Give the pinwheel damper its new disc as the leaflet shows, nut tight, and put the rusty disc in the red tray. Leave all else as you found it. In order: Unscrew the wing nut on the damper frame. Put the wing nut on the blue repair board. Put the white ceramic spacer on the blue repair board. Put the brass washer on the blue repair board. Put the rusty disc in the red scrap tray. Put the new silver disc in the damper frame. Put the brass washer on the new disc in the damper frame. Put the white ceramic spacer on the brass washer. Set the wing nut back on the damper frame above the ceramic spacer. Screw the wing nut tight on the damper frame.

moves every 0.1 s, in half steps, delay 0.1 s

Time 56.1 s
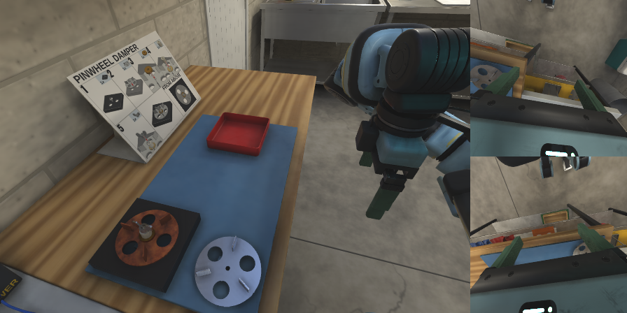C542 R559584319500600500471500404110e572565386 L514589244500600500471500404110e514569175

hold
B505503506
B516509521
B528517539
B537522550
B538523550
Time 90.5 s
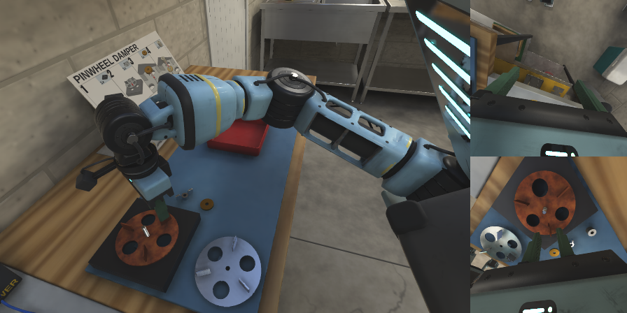C542 R461607327500600500433500575031e528562363 L498590218500600500488500401110e510569150

R500500500
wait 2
R500522502
R500542502502500502500
R500548500
R500538500
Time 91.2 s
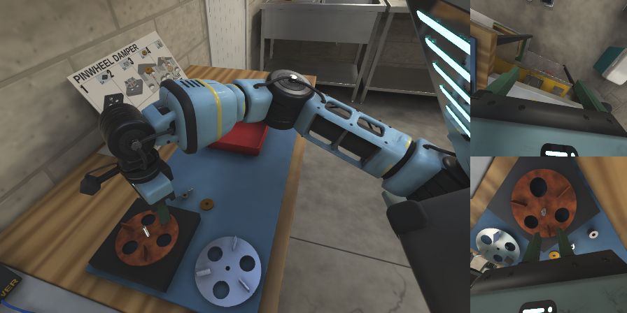C542 R461611327499600501433499575031e528564364 L498589218500600500488500401110e510569150

R500526500
R500516500
hold
hold
R500500500500500500469
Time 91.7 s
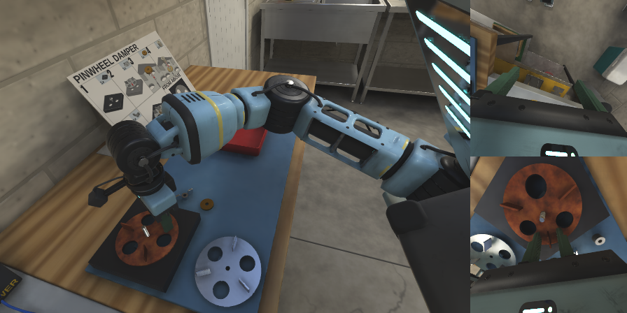C542 R461617327499600501433499575031e528567365 L498589218500600500488500401110e510569150

hold
hold
hold
hold
hold
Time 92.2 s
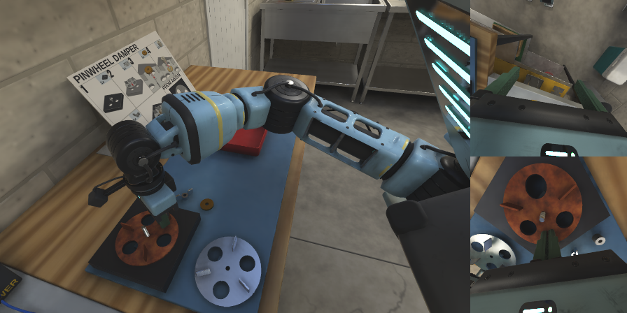C542 R461617327500600501433499575003e528567365 L498589218500600500488500401110e510569150

R500486500
R500470500
R500446498
R503432503
R519440531e522470518
R534458564e545480548
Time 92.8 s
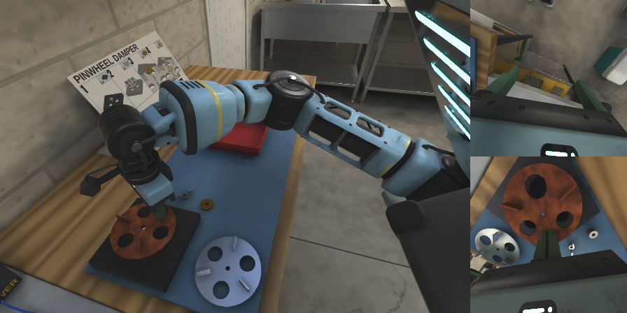C542 R461608327500600501433499574003e528563363 L498590218500600500488500401110e510569150

R548478588e557498567
R554492597498500500500e565506572
R554496599
R554500599
R554502599
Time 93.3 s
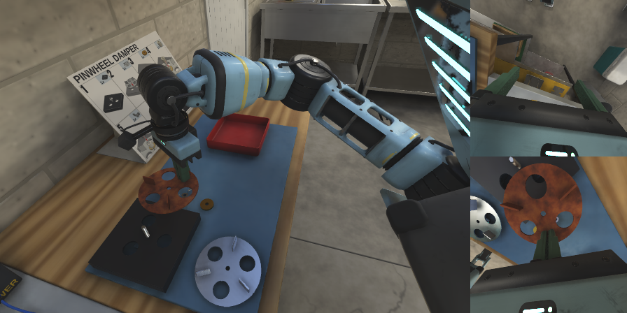C542 R473603349499600501433499575003e543562379 L498590218500600500488500401110e510569150

R554502601
R554502599
R556502598
R556504598e564516533
R554504599e561514528
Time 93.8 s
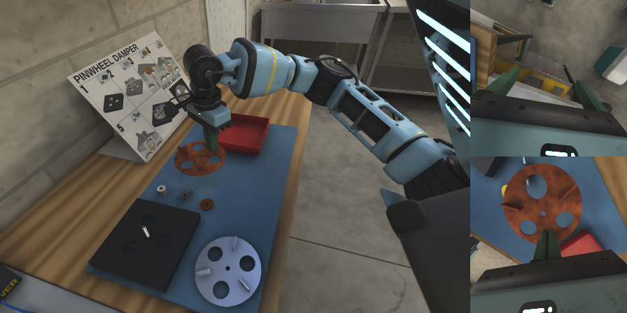C542 R488604376499600500433499575003e561568393 L498590218500600500488500401110e510569150

R554504599
R554504599
R554506599
R553508595
R547510586
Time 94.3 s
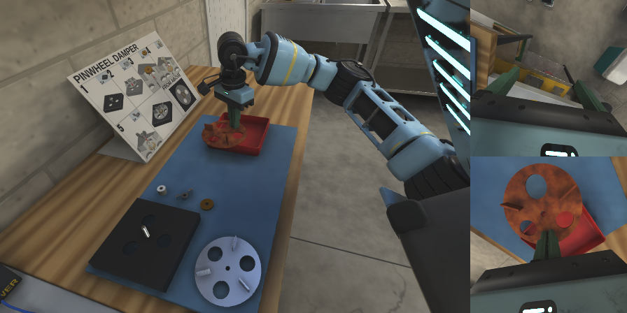C542 R503606403500600500433499574003e577573399 L498590218500600500488500401110e510569150

R541512575500502500500
R530518555
R520520535
R510512516
R503502505
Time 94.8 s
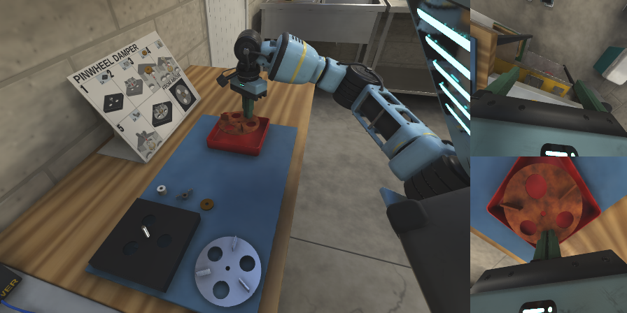C542 R513610420500600500434500575003e584578401 L498589218500600500488500401110e510569150

hold
hold
R498510498
R498522498
R500536500
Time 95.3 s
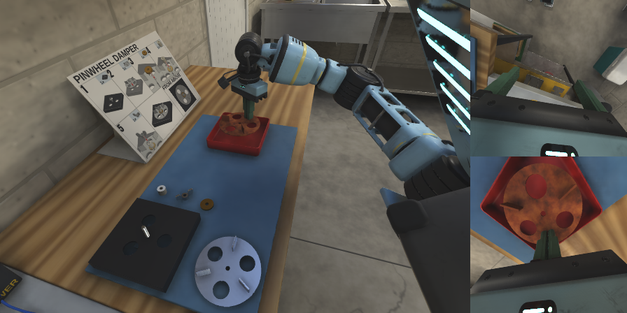C542 R513612421500600501434500575003e584578401 L498589218500600500488500401110e510569150

R500542500
R500538500
R500528500
R500516500
R500508498
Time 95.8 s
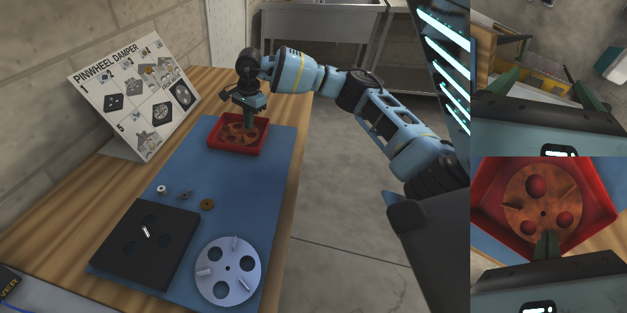C542 R513622421500600500434500575003e586581401 L498589218500600500488500401110e510569150

hold
R500498500
hold
hold
R500498498500500500528
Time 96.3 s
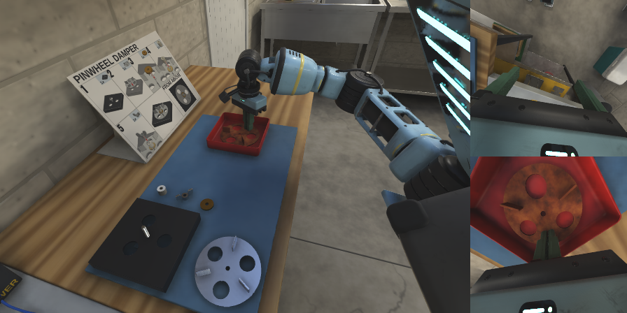C542 R513623421500600500434500575003e586581401 L498589218500600500488500401110e510569150

hold
hold
hold
R500500502
R500492502
